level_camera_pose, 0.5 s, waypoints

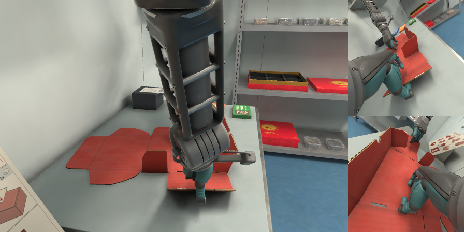R 46 398 800, 0 100 -1, -26 -1 -96, 25, tips 17 19 106, 16 74 107, 6 44 74, -10 40 66. L 57 366 510, 0 99 11, -3 11 -99, 28, tips 16 -17 107, 16 -76 108, 6 -44 75, -10 -40 66. Base. Camera 1254, 0 35 94, 100 0 0
R512599450500600499474499404025t500500500i500500500m500500500r500500500 L514592377500599511497511401028t500500500i500500500m500500500r500500500 B500500500

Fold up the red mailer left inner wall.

R512603451500600501473501404030t503499502i498509506r500500501 L515586387500600510498510401026t500499500i500501500m500500499r500500501
